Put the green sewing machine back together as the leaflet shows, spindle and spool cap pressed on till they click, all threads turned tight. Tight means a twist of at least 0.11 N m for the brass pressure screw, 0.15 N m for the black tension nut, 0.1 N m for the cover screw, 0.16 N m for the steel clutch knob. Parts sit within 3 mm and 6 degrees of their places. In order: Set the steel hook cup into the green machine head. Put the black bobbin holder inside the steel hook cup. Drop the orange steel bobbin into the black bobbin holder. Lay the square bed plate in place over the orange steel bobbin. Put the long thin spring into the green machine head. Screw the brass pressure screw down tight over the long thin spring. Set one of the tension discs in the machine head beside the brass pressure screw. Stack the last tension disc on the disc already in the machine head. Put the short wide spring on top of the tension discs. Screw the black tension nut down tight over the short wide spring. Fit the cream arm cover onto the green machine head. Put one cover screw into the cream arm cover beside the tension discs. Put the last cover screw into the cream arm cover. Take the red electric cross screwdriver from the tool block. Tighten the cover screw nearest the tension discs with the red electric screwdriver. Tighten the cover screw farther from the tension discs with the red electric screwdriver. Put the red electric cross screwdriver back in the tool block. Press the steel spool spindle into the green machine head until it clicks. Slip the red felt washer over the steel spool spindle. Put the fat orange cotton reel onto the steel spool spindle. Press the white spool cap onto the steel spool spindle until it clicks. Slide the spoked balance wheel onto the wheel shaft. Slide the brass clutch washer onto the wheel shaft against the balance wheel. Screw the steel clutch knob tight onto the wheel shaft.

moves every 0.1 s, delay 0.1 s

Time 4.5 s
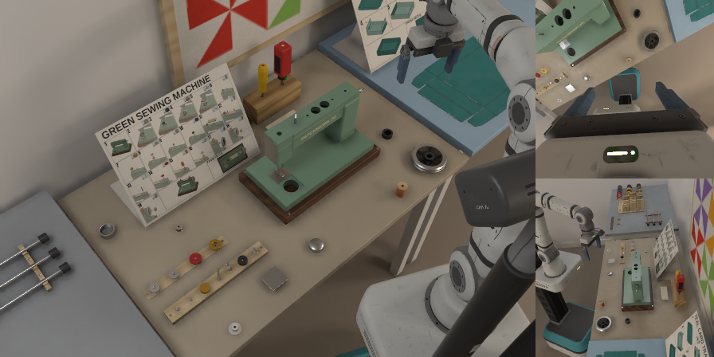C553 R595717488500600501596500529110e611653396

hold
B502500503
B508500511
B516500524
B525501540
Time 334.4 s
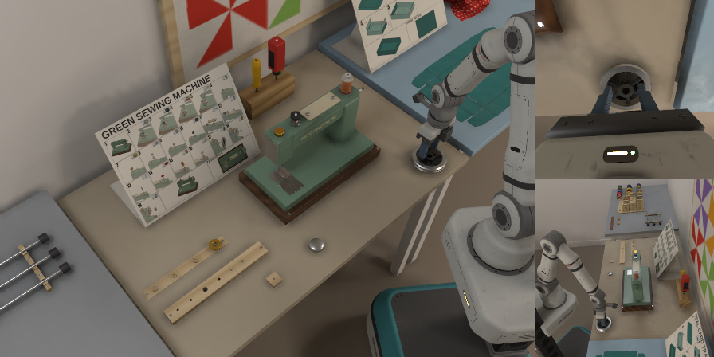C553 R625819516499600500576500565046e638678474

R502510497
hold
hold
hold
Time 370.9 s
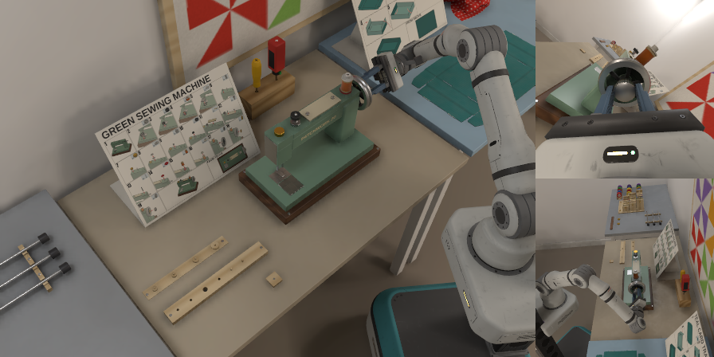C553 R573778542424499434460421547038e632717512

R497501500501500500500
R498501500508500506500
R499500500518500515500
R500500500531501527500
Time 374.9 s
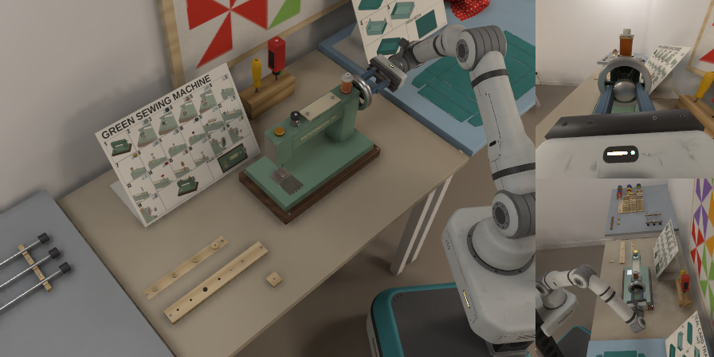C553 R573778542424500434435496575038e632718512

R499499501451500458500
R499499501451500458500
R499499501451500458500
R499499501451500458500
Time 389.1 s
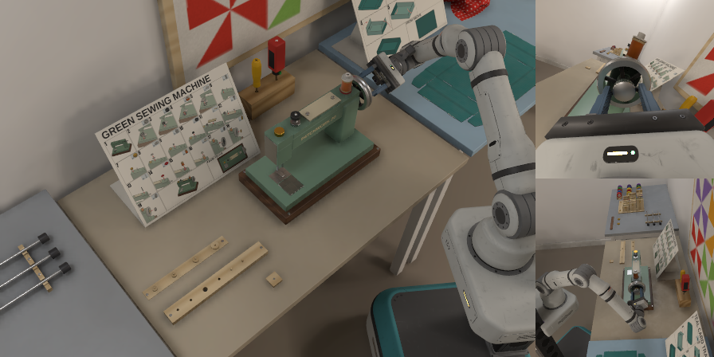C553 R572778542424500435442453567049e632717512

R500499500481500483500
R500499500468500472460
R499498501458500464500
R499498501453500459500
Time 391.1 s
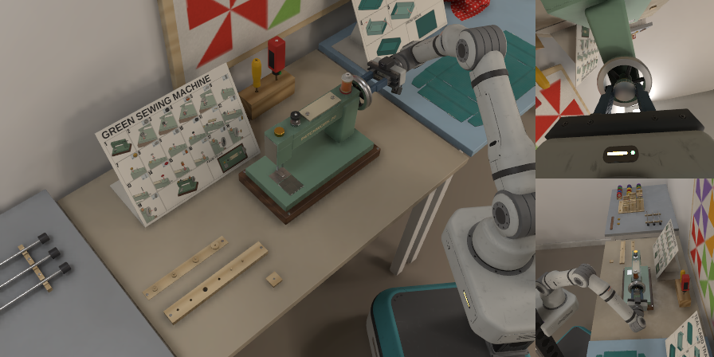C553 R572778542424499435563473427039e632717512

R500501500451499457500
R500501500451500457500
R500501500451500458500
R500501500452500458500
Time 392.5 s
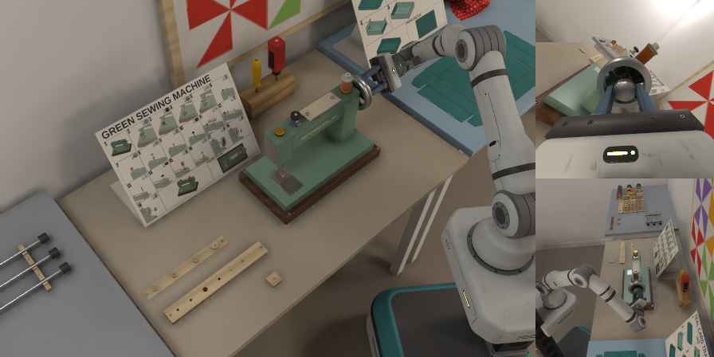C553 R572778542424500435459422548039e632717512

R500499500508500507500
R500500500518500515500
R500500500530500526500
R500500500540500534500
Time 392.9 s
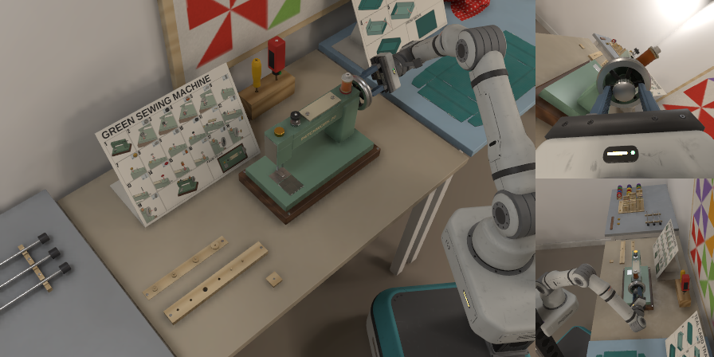C553 R572778542424500435467414538048e632717512

R500500500545500539500
R500500500546500540500
R500500500545500540500
R500500500546500540500
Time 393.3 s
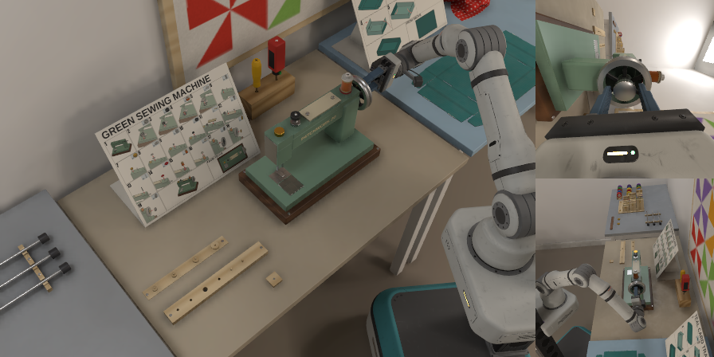C553 R572778542424500434516403481048e632717512

R500500500546500540500
R500500500546500540500
R500500499546500540500
R500500500546500540500
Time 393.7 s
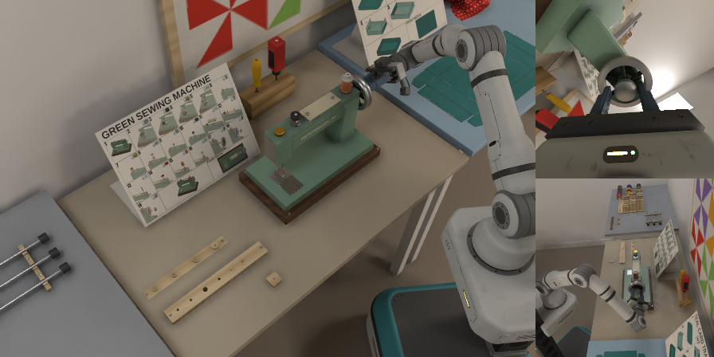C553 R572778542425500434559455432048e632717512

R500500500546500540500
R500500500546500540500
R500500500546500540500
R500499500546500540500
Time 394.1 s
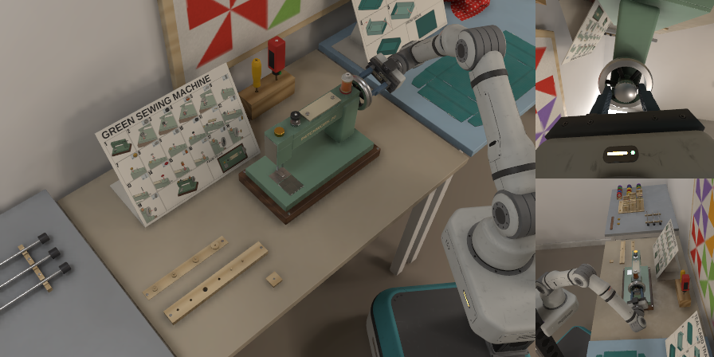C553 R572778542424500435561538430048e632717512

R500500500546500540500
R500500500546500540500
R500500500546500540500
R500500500546500540500
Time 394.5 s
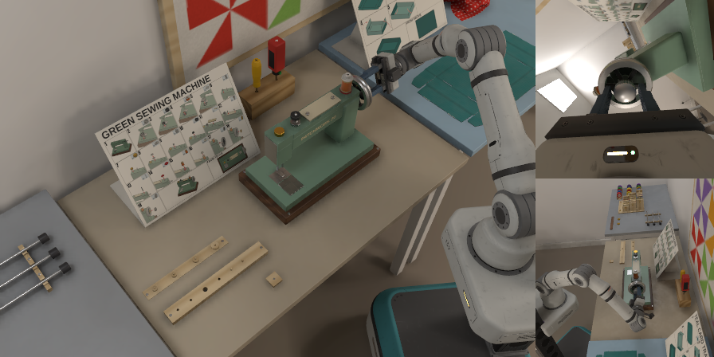C553 R572778542424500435521595476048e632717512

R500500500546500540500
R500500500546500539500
R500499500546500539500
R500499499546500540500
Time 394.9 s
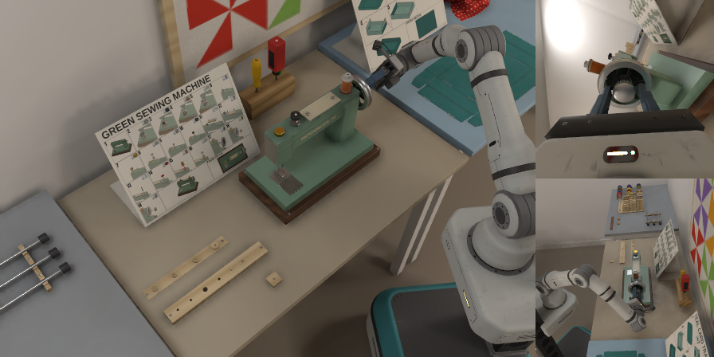C553 R572778542424500434467586538048e632717512

R500500499546500540500
R500500500545500539500
R500500500540500535500
R500500500532500528500
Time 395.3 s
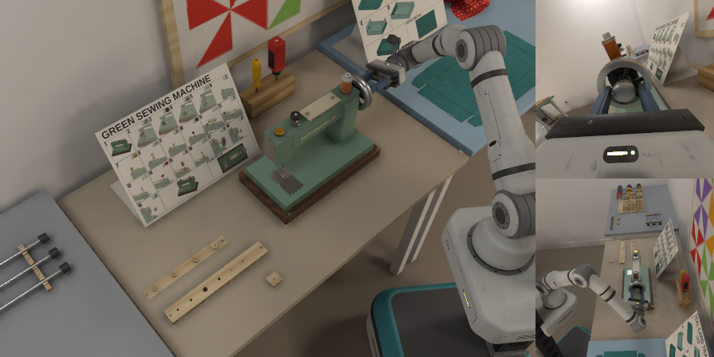C553 R572778542424500434436520574048e632717512

R500500500519500516500
hold
R500499500501500501500
R500500500
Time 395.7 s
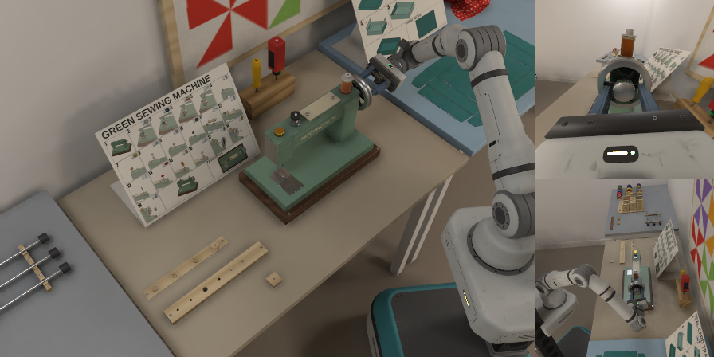C553 R572778542425501434436479574048e632717512

hold
R500500500500500500460
R500500500500501500460
R500500500495500496460
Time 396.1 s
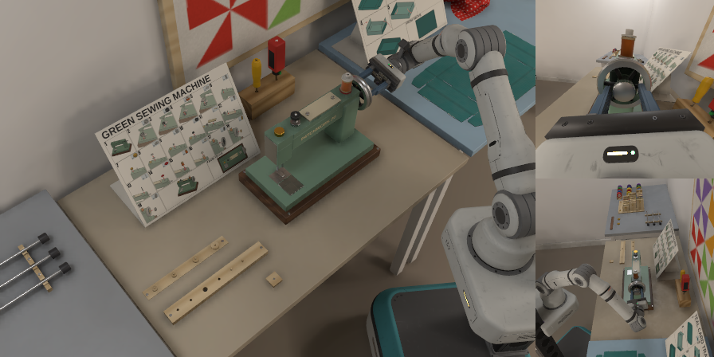C553 R572778542425500434436479574048e632717512

R500500500486500488500
R500500501474500478461
R500499501463500468500
R499499501456500461500
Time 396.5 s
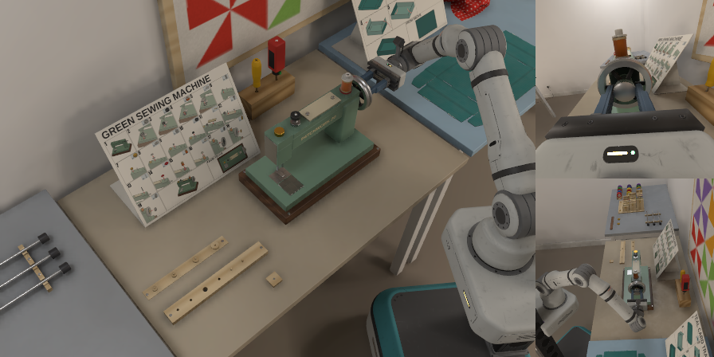C553 R572778541424500434435512575038e632717512

R499500501453500459500
R499500501453500459500
R499500501453500459500
R499500501453500459500
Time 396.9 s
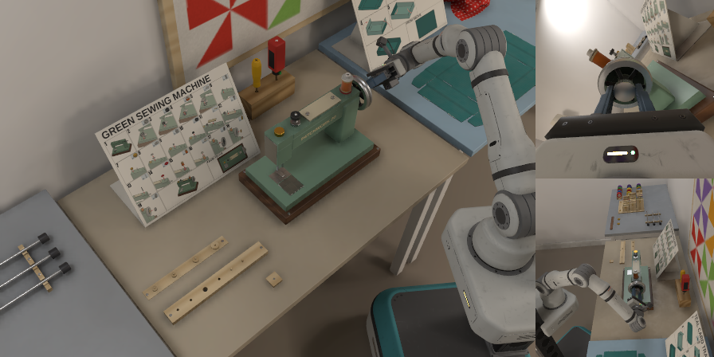C553 R572778541424500435463583542038e632717512

R499500501453500459500
R499500502453500459500
R499500502453500459500
R499500501452499459500
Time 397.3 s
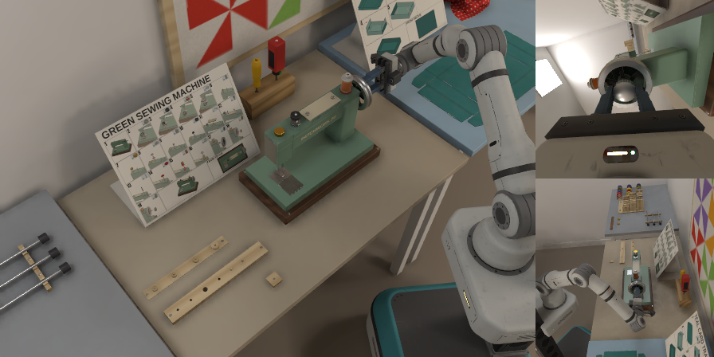C553 R572778541424500435517596480038e632717512

R499500501452499459500
R499500501456499462500
R499500501463500467500
R499501501470500474500
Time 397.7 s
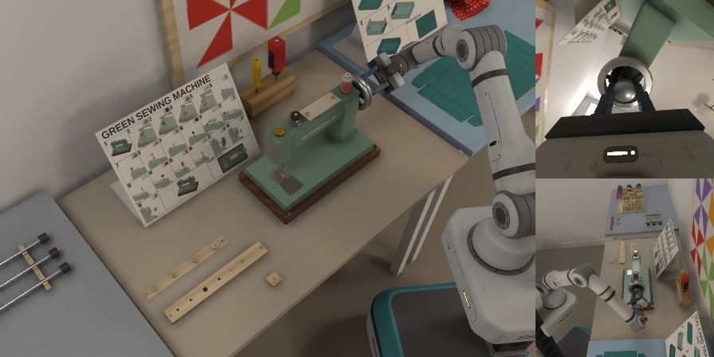C553 R572778541424500435558546432038e632717512

R499501501477500480500
R499501501482499484500
R499501501484499485500
R499501501484499485500
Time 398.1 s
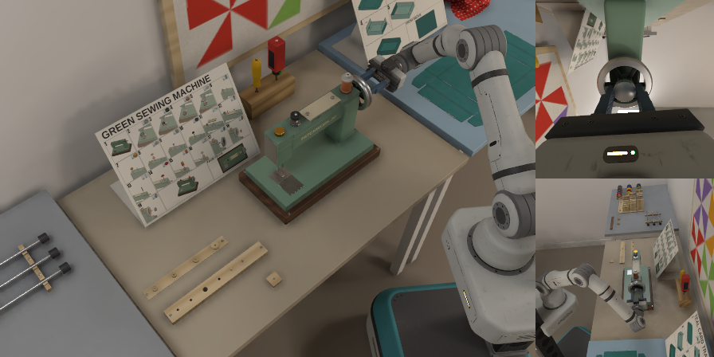C553 R572778541424500435565506424038e632717512

R500501501484499485500
R500501501484499486500
R500501501483499486500
R500501501483499485500
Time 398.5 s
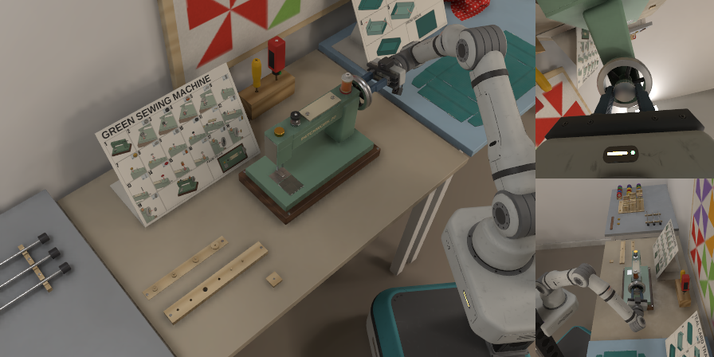C553 R572778541424500435563477426038e632717512

R500501501483499485500
R500501501485499487500
R500500501489499491500
R500500501492499493500
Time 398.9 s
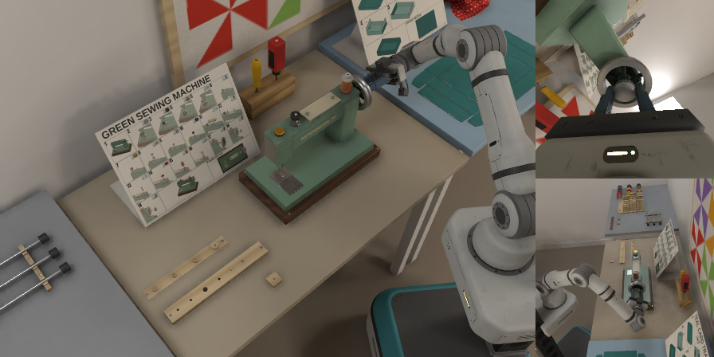C553 R572778541424500435557453433038e632717512

R500500500502501501500
R500501500504501503500
hold
hold
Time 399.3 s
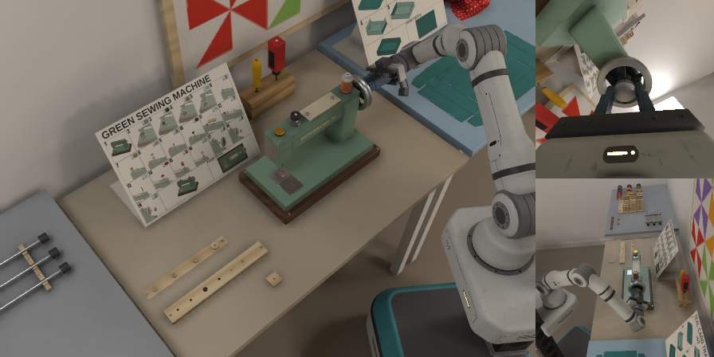C553 R572778541424500435557453433038e632717512

hold
R500500500500500500510
hold
hold
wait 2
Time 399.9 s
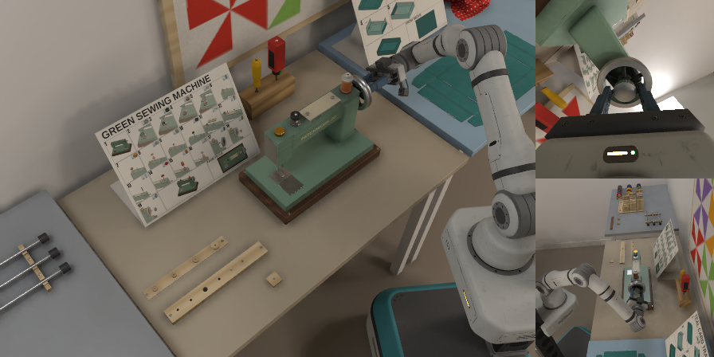C553 R572778541424500435557453433048e632717512

hold
R504500504500500500522
R510500509
R517500515
R521500518
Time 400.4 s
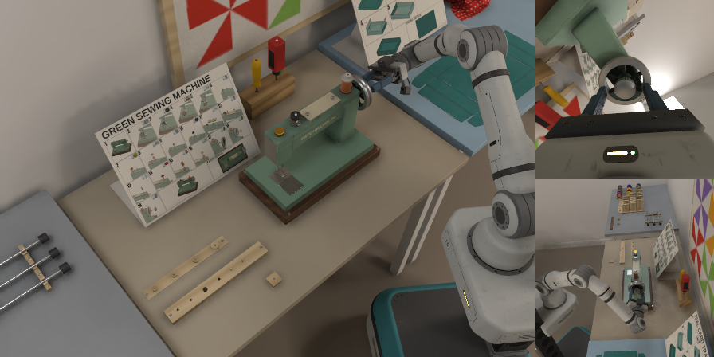C553 R574778544424500435557453433070e633717512

R523500519
R522500519
R516499514
R510500509
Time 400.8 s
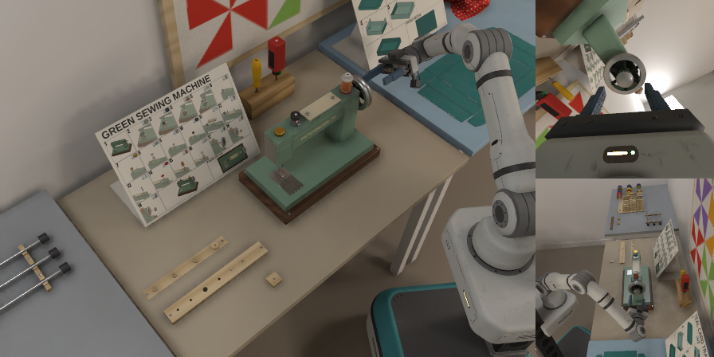C553 R583778551424500435557453433070e638722516

hold
hold
R500500500
hold
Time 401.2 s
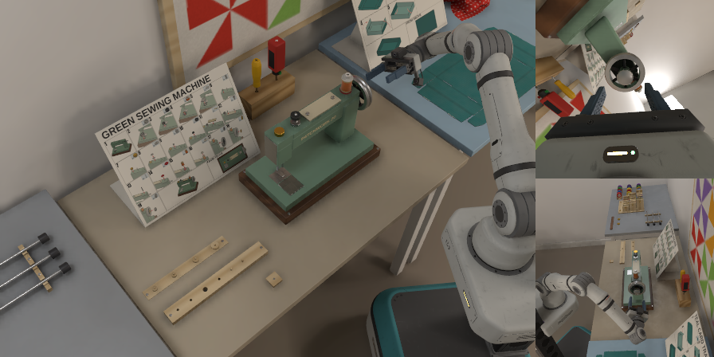C553 R585778553424500435557453433070e639723517

hold
hold
hold
hold
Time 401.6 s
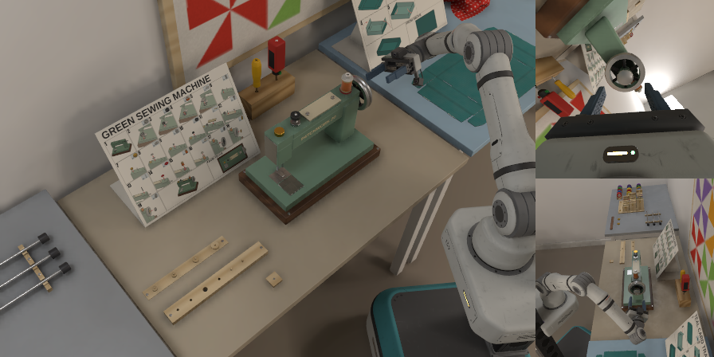C553 R585778553424500435557453433070e639723517

hold
hold
hold
hold
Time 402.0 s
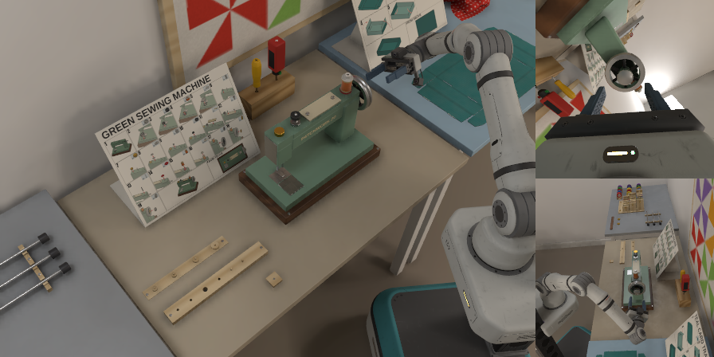C553 R585778553424500435557453433070e639723517

done
